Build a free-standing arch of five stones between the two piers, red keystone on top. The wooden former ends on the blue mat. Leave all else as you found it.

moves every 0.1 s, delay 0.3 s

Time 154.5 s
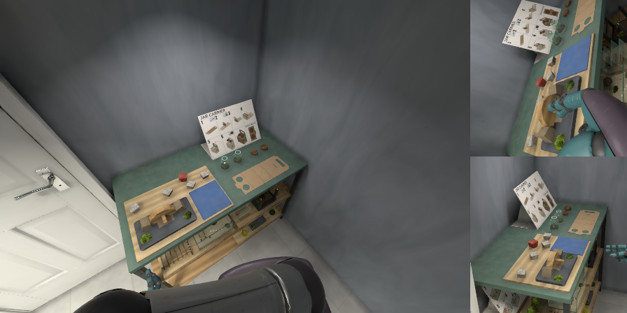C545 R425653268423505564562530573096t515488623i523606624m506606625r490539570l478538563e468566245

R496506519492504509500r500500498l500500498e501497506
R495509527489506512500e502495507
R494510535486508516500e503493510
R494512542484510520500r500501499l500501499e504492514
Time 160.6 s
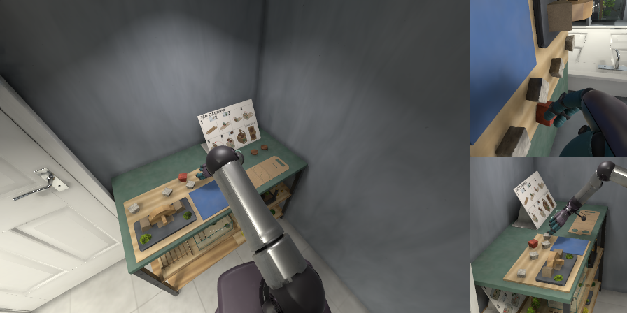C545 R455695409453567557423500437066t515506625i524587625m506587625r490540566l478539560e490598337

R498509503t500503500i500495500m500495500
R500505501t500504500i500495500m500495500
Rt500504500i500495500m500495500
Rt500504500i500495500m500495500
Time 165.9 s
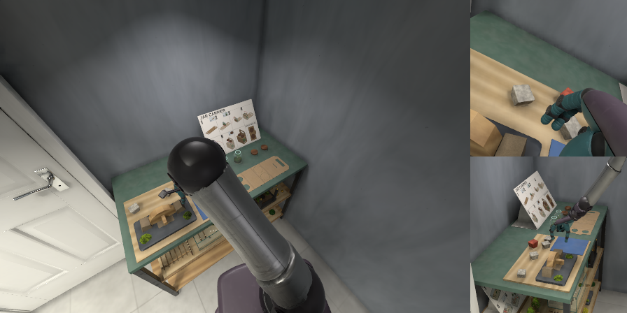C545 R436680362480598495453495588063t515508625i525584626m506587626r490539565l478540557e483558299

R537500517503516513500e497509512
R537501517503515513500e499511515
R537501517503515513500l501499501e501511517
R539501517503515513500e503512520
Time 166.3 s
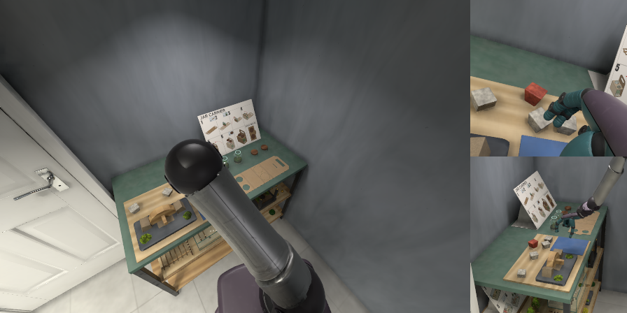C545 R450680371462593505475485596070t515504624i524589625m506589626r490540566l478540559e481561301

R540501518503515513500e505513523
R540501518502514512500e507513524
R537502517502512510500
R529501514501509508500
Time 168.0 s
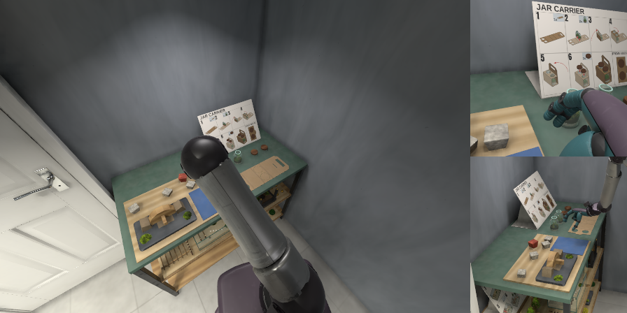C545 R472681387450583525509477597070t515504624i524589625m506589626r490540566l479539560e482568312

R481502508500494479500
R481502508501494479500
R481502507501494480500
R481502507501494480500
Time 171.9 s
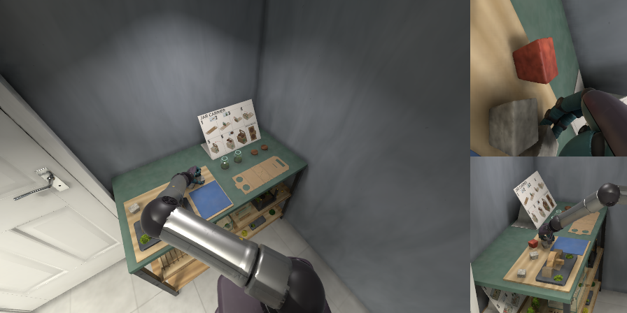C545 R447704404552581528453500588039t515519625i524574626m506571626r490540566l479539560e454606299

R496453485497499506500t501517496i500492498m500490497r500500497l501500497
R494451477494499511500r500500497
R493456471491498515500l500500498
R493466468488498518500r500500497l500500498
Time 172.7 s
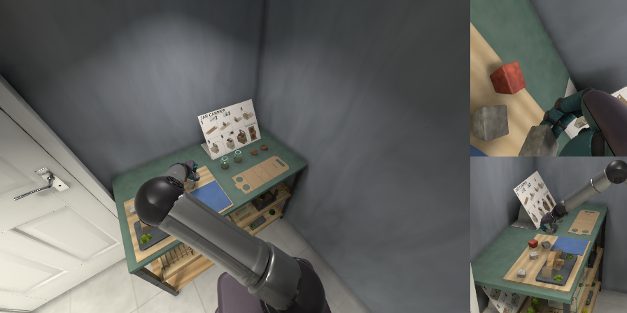C545 R444684394537591520451501587035t516520624i524570625m507570625r490540560l479539555e464579297

R491485467487498521500r500501498l500501498
R490488466488498521500
R489491464488498521500
R486498462488497520500r499502499l500501500
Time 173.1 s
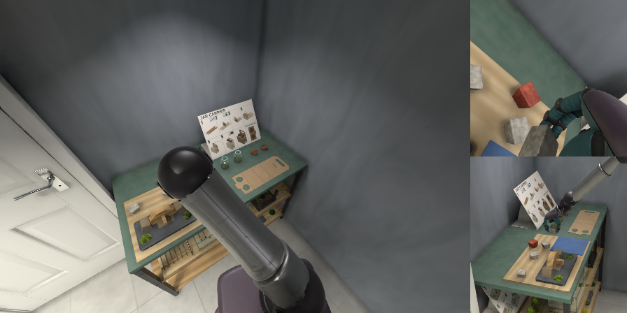C545 R439677382513599506449501586035t516520624i524570625m507570625r490541558l479540553e479562301

R484505462488497520500
R484517467490498517500
R485527474492499513500
R488528482495500508500
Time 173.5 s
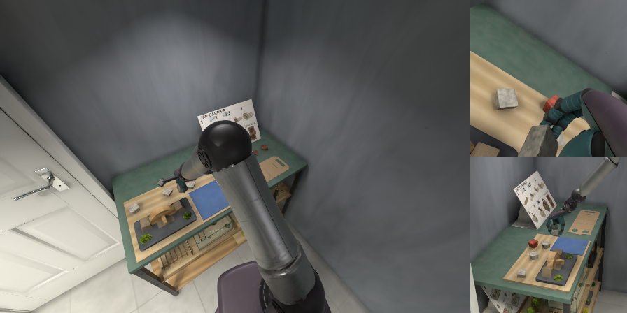C545 R434674369489599492446501584035t516520624i524570625m507570625r490542556l478541551e497556310

R493522490497500504500
R497511495
hold
R501500499
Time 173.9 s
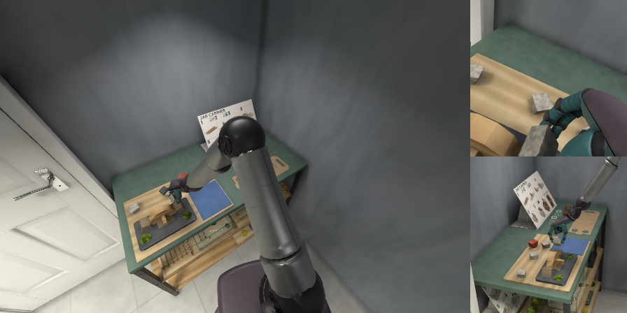C545 R428682358473595482444500583035t516520624i524570625m507570625r490543556l478542551e503561321

hold
hold
R500505499
R498510499
R497513499499500501500
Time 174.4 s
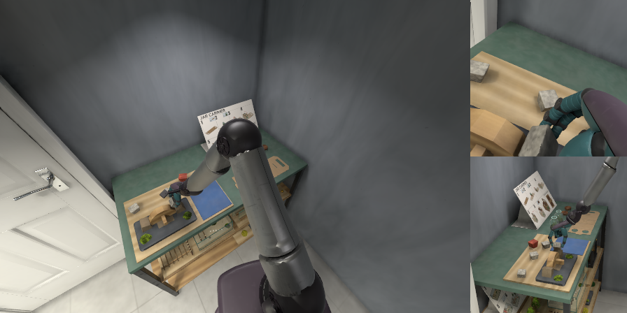C545 R427685357472594481444500583035t516520624i524570625m507570625r490543556l478542551e502564323

R496512498
R498509498
R499506498
hold
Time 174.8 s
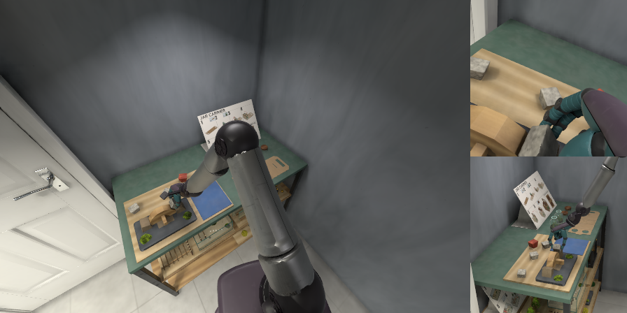C545 R426688357472594480444501583035t516520624i524570625m507570625r490543556l478542551e500566324

hold
hold
R501500499t500508499i499496500m500495499
Rt500499500i500499500m500499500
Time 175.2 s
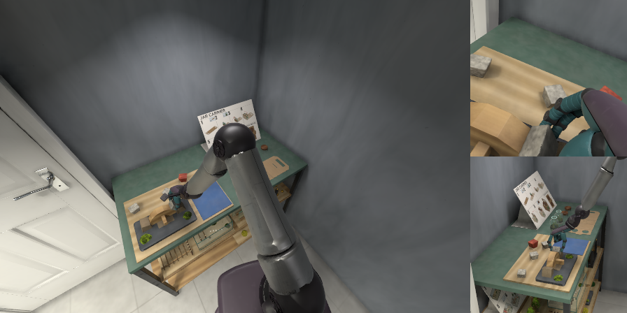C545 R425691357471594480444501583035t515520624i524570625m507570625r490543556l478542551e499568326

Rt500498500i500502500m500502500
R501499499t500496500i500504500m500504500
R504493501t500491500i500512500m500513500r500499502l500499501
R508487506t500484500i500518500m500519500r501497503l501498505
R515482515500505503500t500489500m500515500r500499505l500499503
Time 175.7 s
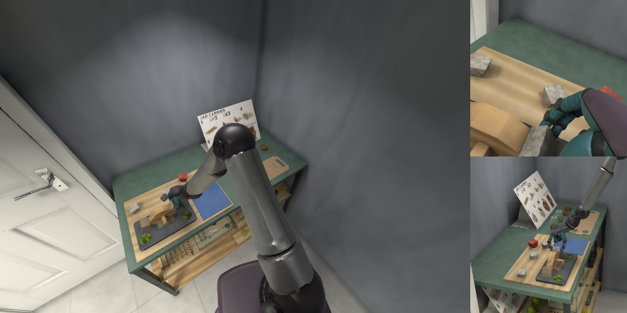C545 R425691357471594480444501583039t515517624i524571625m507571626r490543556l478542551e499568326

R519481522499511506500r500499503l501499505
R520486527499516509500r500500502l501499504
R519492528498518510500r500501504
R518498528499519511500r500501503l500499502
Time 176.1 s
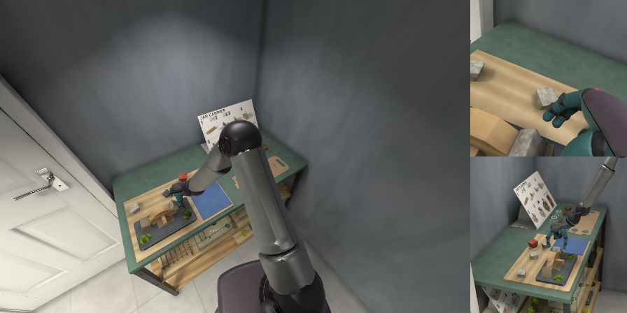C545 R428686361468593481449499586071t515504624i524589625m507590626r490541560l478540555e504566326

R516501526498519511500r500500502
R515503525498519511500t500501500r500500502l500500501
R514503524498519511500r500499501
R514504524499519511500r500499501e498511507
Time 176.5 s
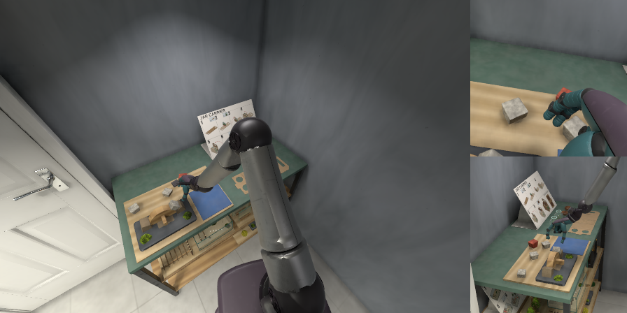C545 R434685372452587488470496595071t515503624i524590625m507590626r490542564l478539559e509567329

R513506524499519510500r500499501e497512508
R513507525499519510500e497515510
R512509526498519510500e499517512
R511512526499518510500e498520512
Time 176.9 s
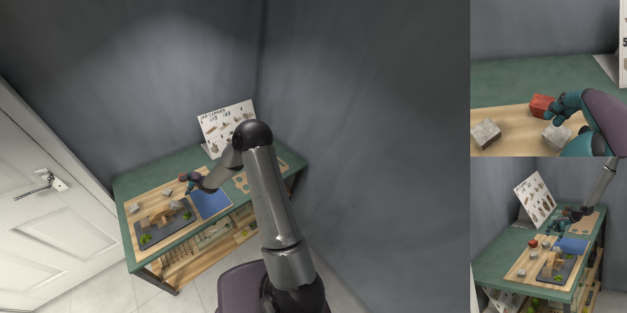C545 R437686380441581498490496599071t515504624i524590625m507590626r490541565l478539559e510569331

R507514522499515509500e496522512
R503514515499511507500
R500512508499508504500
R500508503500504502500
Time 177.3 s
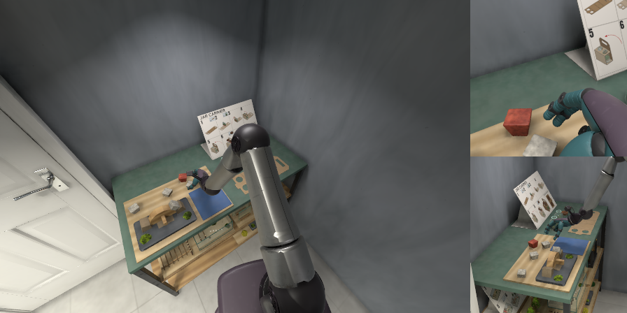C545 R441689390432573510513498599071t515504624i524590625m507590626r490540566l478539559e509575335

hold
hold
hold
hold
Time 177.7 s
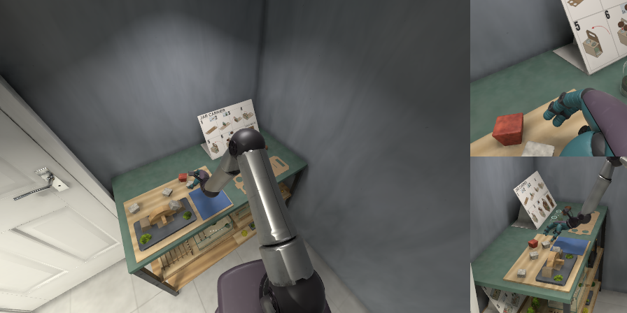C545 R441693393430570515522500598071t515504624i524590625m507590626r490540566l478539559e507581338

hold
R496509500t500505500i500494500m499495499
R492519501
R490525502t500505500i500494500m500495500
R491523501t500504500i500494500m500495500
R494516500t500504500i500495500m500495500
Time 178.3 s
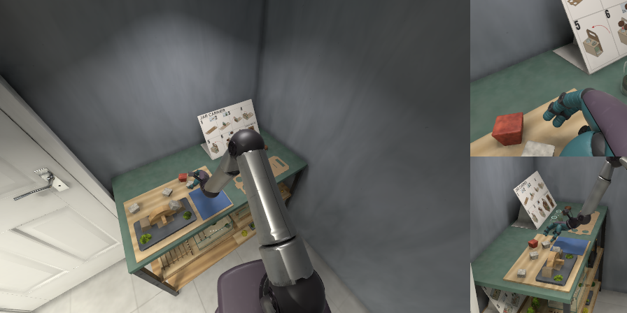C545 R439696394430570516522500598063t515507624i524585625m506586625r490540566l478539559e506584339

R496510500t500504500i500495500m500495500
Rt500504500i500495500m500495500
Rt500504500i500495500m500495500
R501500499t500504500i500495500m500495500
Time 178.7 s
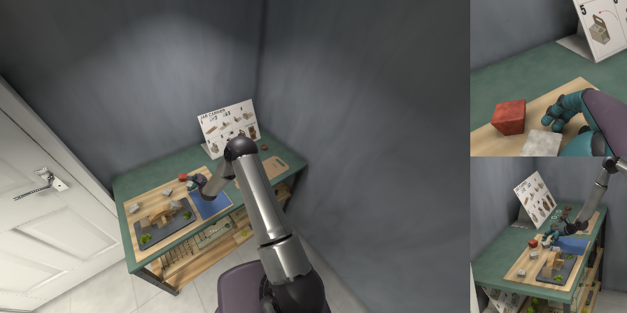C545 R437703394430570516522500598054t515511624i524580625m506581625r490540566l478539559e504590341

Rt500504500i500495500m500495500
Rt500504500i500495500m500495500
Rt500504500i499500500m500495500
Rt500504500m500495500
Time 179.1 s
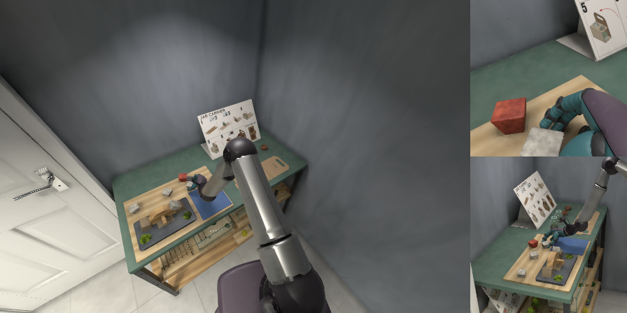C545 R436704394430570516522500598043t515516624i524574625m506575625r490540566l478539559e503591341

R501497499t500502500i499498500m500499500
R500491499t500508498i500494499m500497498r500500499l501500499
R499482497t501514497i500491498m500494497r500500497l501500497
R494467491501499498500t501516497m500492498
R488457482501497496500i499492498r500500497l501500497
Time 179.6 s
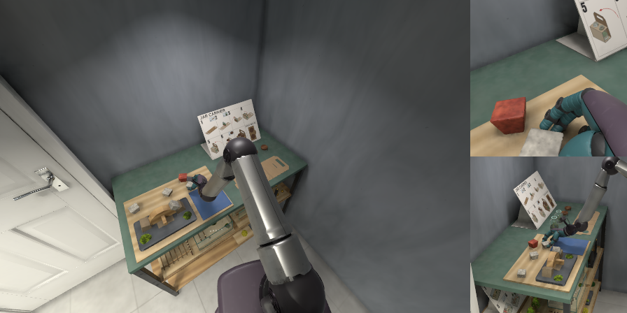C545 R436704394430570516522500598038t515519625i523573625m506572626r490540566l478539559e503591341

R480455473502493491500i499492499r500500497l501500498
R475460467503489486500l501500498
R472469464503487483500t502516497r500500497l500500498
R472475464503486482500
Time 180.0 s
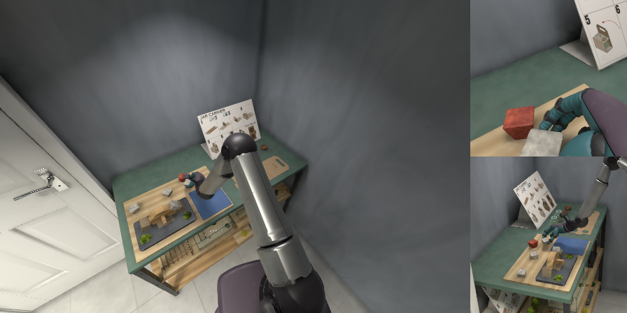C545 R433692390432572515520498598035t515520624i524570625m507571625r490540562l479539556e500578333

R473480466503486481500m499492497r500501497l500500498
R474483467503486481500
R474484468503487482500
R475486467503487482500m500493498r499501499l500501499
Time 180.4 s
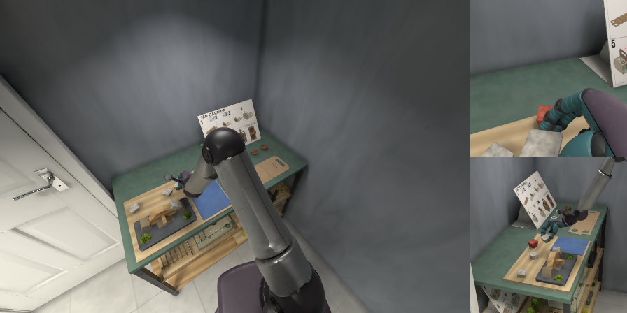C545 R425683379444582509505493600035t515520624i524570626m507571625r490540559l479539554e491568321

R476488468503487483500
R475488469504487483500
R475489469504487483500r500501499l500501499e451532408
R472487467504486483500e460538413
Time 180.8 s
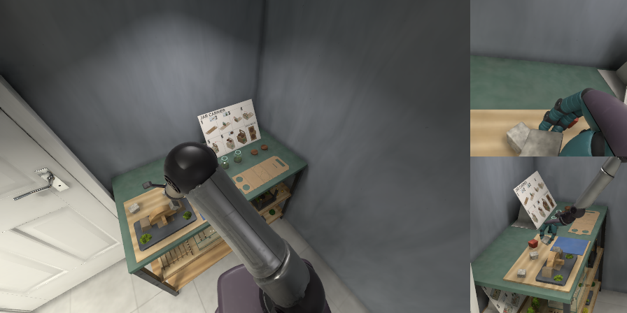C545 R416678366466594504484490598035t515520624i524570626m506570625r490541557l479540552e473564293

R474489465504487482500
R473491463504487482500
R471496460504487482500
R470501458504486482500
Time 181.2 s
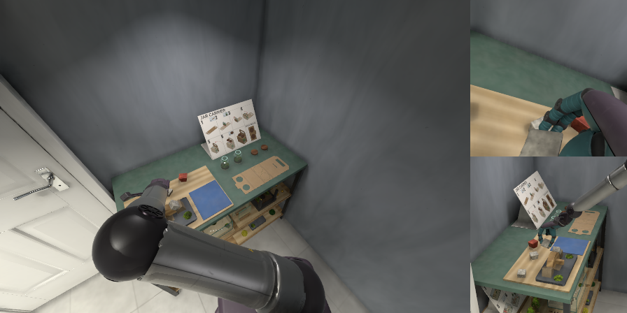C545 R407675355485599503466492594035t515520624i524570626m506570625r490542556l478541551e459575263

R476514463503488484500
R485527472502491488500
R495531485501495493500
R501525495
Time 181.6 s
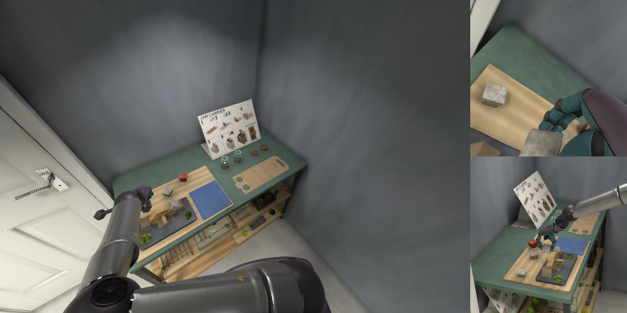C545 R399674343504600507452496587035t515520624i524570626m506570625r490542556l478541551e455584250

R503513499
R503505501
hold
hold
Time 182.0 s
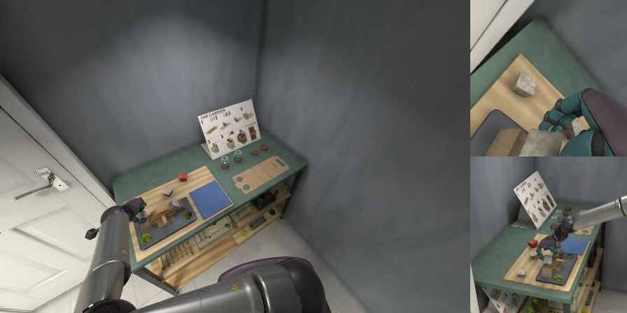C545 R395683336515598510444500583035t515520624i524570626m506570625r490542556l478541551e453593245

hold
R502505501
R503510503501500501500
R504513504501501501500
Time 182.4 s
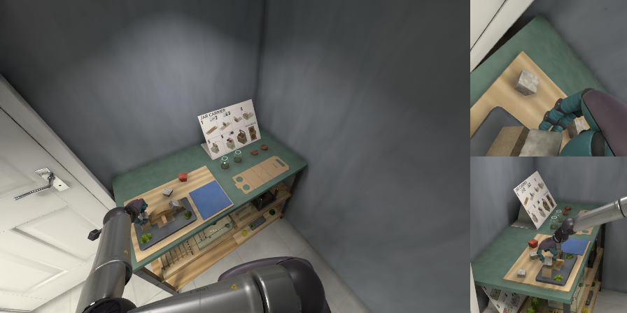C545 R396685336515598510444500583035t515520624i524570626m506570625r490542556l478541551e452593246

R504512504
R503509502500501501500
R502506501500500501500e498507500
R502503500
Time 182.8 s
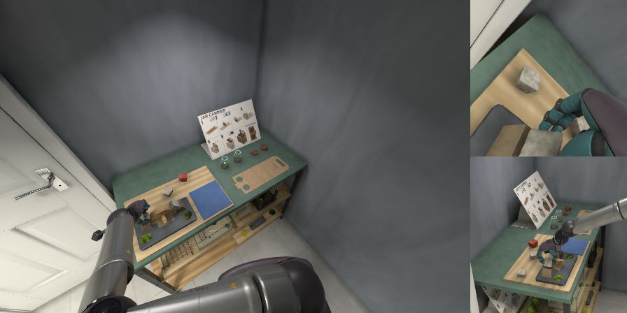C545 R396689337514598510445499583035t515520624i524570626m506570625r490542556l478541551e452595247

hold
hold
Rt503516497r500501499l500501500
hold
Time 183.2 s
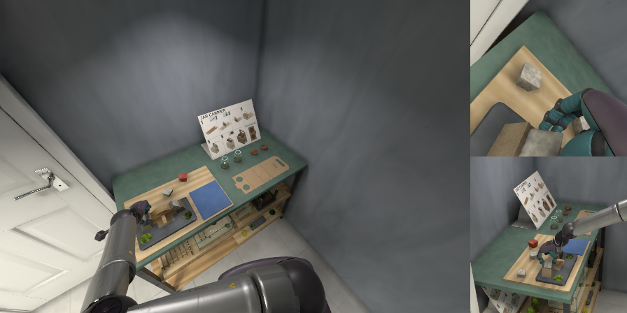C545 R396691338513599510445498584035t515520624i524570626m506570625r490542556l478541551e451597247

Rt502512498i499494498m500495498
Rt500504500i500498500m500498500r500499500l500499500
Rt500499500i500501500m500501500
Rt500497500i500503500m500503500
R501500499t500495500i500505500m500505500
R498493498t500484500i500519500m500518500r500499504l501499504
R494484497t500486500i500517500l501499503
R486471499t500491500r500499507l500500504
R480464504498499502500i500503500l501499504
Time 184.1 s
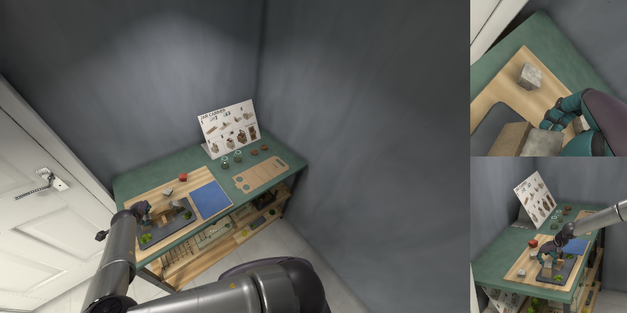C545 R397691338513599510445499584042t516517624i524573625m507574625r490542556l478541551e451597247

R478469512494498506500r500500504l501499504
R481481520490496511500r500500502
R486493524487495515500r500500502l500500502
R489498525487495516500
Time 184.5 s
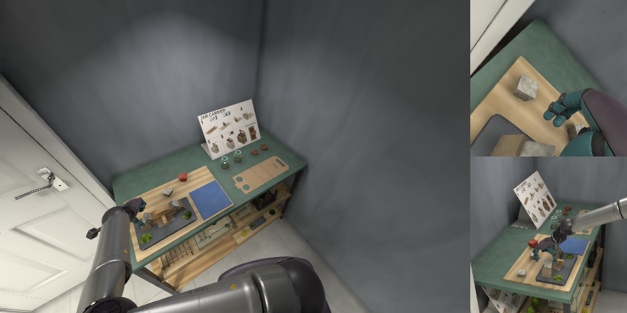C545 R392683338512599510445499583071t515504625i524590626m507590625r490540563l478540556e452595247

R491501523486495517500r500500501e515476570
R492503521486494517500e519482573
R492504521486494517500e524488577
R493505521487495517500
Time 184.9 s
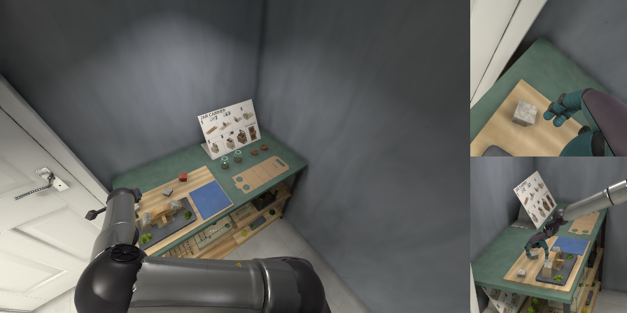C545 R385679345498600496440502580071t515504625i524590626m507590625r490540565l479539559e454584266

R492506521486495517500
R492508520486495517500
R491511520486494517500
R491515520487495517500
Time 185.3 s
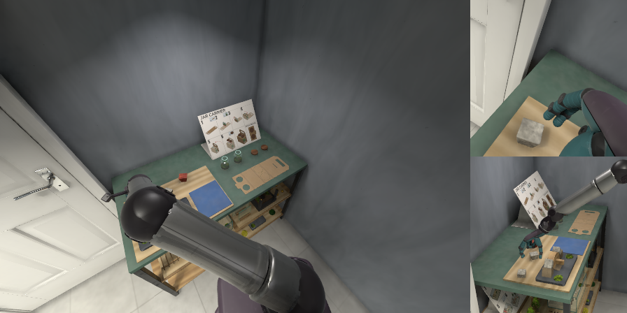C545 R381681352477595477434503575071t515504625i524590626m507590625r490540566l479539559e464580298

R491520517488495515500
R491524512490496512500
R492523505
R495518500497500504500
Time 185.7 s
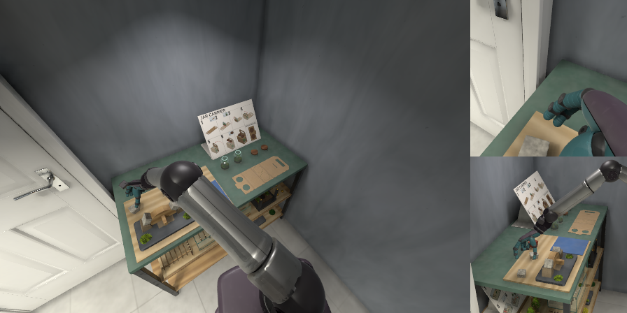C545 R377684358464585462429502571071t515504625i524590626m507590625r490540566l479539559e469587313

R498510498
hold
R501501499
hold
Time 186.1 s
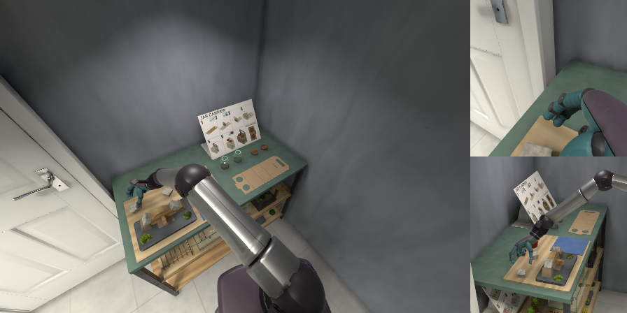C545 R373692361457577453426500568071t515504625i524590626m507590625r490540566l479539559e471600322

hold
R499509496t500504500i500497500m500495500
R497520493
R495526491501500500500m500495500
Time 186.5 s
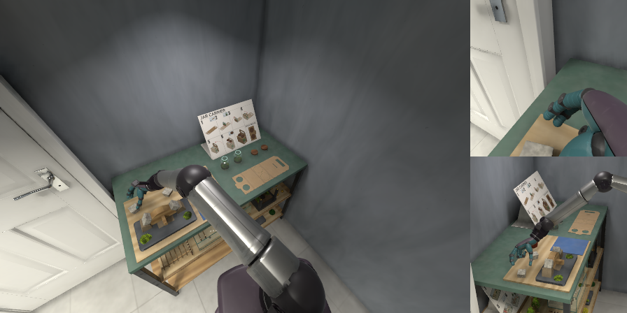C545 R373693361456576453427500568071t515504625i524590626m507590625r490540566l479539559e471601322

R496523492t499503500i500497500m500495500
R497516494t499503500m500495500
R499511496t500503500i500497500m500495500e495512497
R500505497500500500500t500503500i500497500m500495500
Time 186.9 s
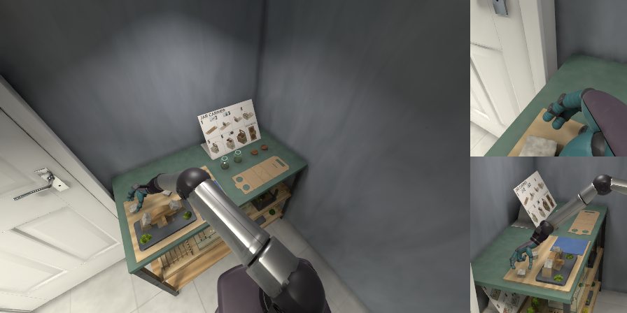C545 R372699359456577453427500568064t516507625i524587626m507585625r490540566l479539559e470605323

Rt500504500i500497500m500495500
Ri500496500m500495500
Rt500504500i500496500m500495500
Rt500504500i500495500m500495500
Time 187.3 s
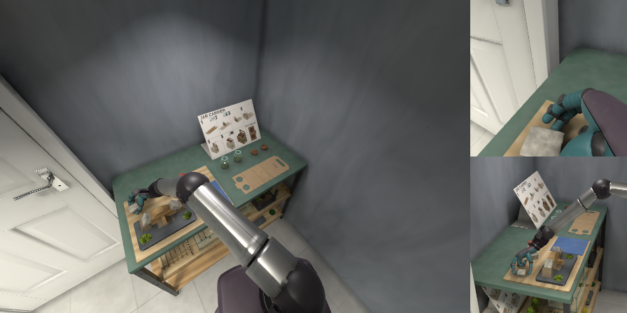C545 R371704358456577453427500568056t515510625i524584626m506579625r490540566l479539559e469609322

Rt500504500i500494500m500499500
Rt500504500i500494500m500501500
R501499499t500505500i500493500
R501495499t500505500i500493500
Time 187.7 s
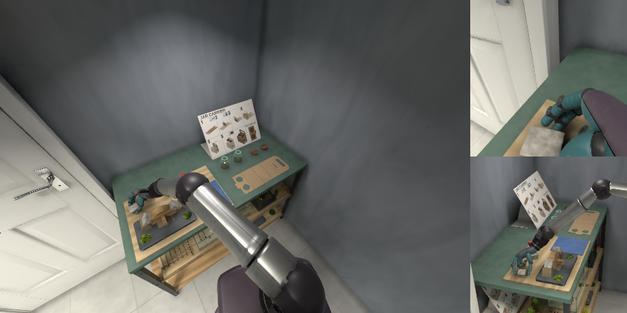C545 R371704358456577453427500568046t515515625i524579626m506574626r490540566l479539559e468609322

R501488499t500505500i500493500
R504475498t500504499i499497499m500497499
R508461497501501499500t502510498i499495498m500494498r500500498l500500498
R515451494503502496500t502516497i499492498m500492498r500500497l501500497
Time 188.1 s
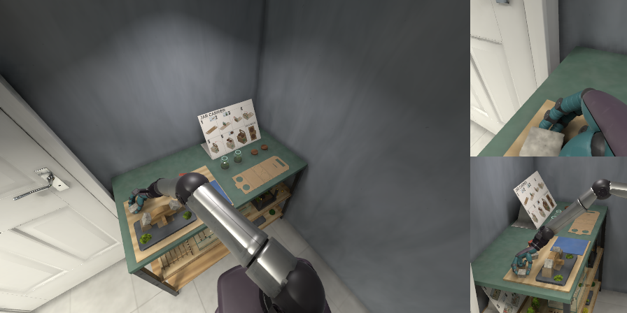C545 R371703358456577453427500568039t515519625i524572626m506574626r490540566l479539559e468609322

R522447489506504492500t502516497i499491498
R530449484509506489500t502517497i499490498m499493499r500500497l501501497e506430464
R535454482511507487500r500500497e505433454
R540459481512508486500l500500498e503440445
